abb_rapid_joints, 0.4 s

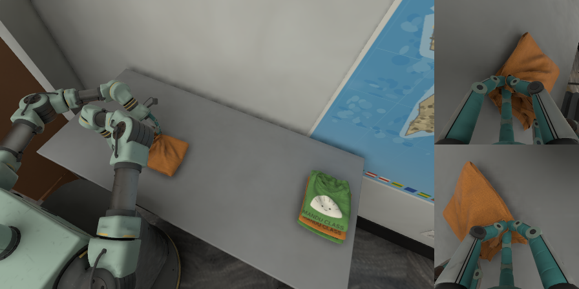R joints 104 -21 -117 73 -110 115 121, 436 73 43, 6 -50 -87, -28 82 -49, 1, tips 0 -7 147, 6 4 148, -9 5 145. L joints 82 33 -89 76 -79 72 -93, 576 65 43, -5 -67 -74, -23 -72 66, 2, tips 0 8 147, 7 -5 148, -10 -6 145. Torso joints 209. Base. Camera 146 -418 888, 49 21 -85, 43 -90 3
T_ROB_R: MoveAbsJ [103.6,-20.5,-117.5,72.8,-110.3,114.8,120.5], vmax, fine, tool0;
T_ROB_R: g_MoveTo 1.0;
T_ROB_R: Set_thumb [0.0,-6.8,146.7];
T_ROB_R: Set_index [6.4,4.3,147.7];
T_ROB_R: Set_middle [-9.5,5.5,144.6];
T_ROB_L: MoveAbsJ [82.0,32.6,-89.2,75.6,-79.2,71.6,-92.6], vmax, fine, tool0;
T_ROB_L: g_MoveTo 2.2;
T_ROB_L: Set_thumb [0.0,7.6,147.1];
T_ROB_L: Set_index [6.7,-5.4,148.1];
T_ROB_L: Set_middle [-9.6,-5.6,145.4];
Set_torso [209.1];
Set_base [0.0,0.0,0.0];

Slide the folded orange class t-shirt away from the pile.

T_ROB_R: MoveAbsJ [103.6,-20.1,-117.0,73.3,-110.4,114.5,121.0], vmax, fine, tool0;
T_ROB_R: g_MoveTo 20.7;
T_ROB_R: Set_thumb [0.0,13.2,133.8];
T_ROB_R: Set_index [-20.6,-11.7,125.7];
T_ROB_R: Set_middle [11.5,-6.5,129.6];
T_ROB_L: MoveAbsJ [82.1,32.5,-89.2,75.4,-79.1,71.7,-92.5], vmax, fine, tool0;
T_ROB_L: g_MoveTo 21.2;
T_ROB_L: Set_thumb [0.0,-13.4,133.1];
T_ROB_L: Set_index [-19.3,10.6,125.1];
T_ROB_L: Set_middle [13.4,7.4,128.4];
Set_base [0.0,-0.2,0.0];
